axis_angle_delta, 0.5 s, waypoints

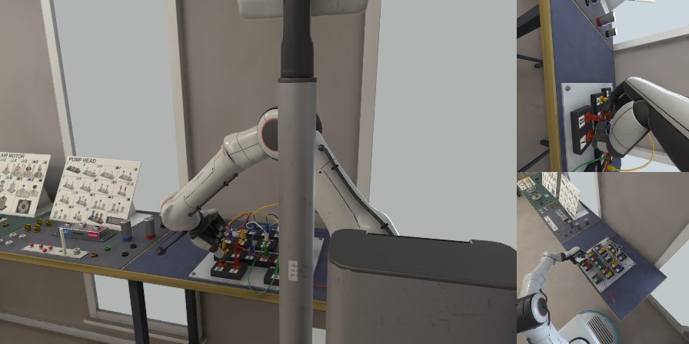R 451 483 919, 36 -51 -78, 82 57 1, 14, tips 25 42 154, 25 92 156, 9 62 104, -14 56 93, -31 57 81. Base. Camera -566 71 1477, 93 26 -26, 27 -96 -2

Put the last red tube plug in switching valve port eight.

position: -1.6 1.5 5.6; rotation: 0.29 -0.35 0.89 18.9; gripper: 1.1; thumb: 0.0 0.2 0.0; index: 0.0 -0.3 0.0; middle: 0.0 0.0 0.2; ring: -0.1 0.1 0.1; little: 0.1 -0.1 0.3
base: 0.0 0.0 0.0
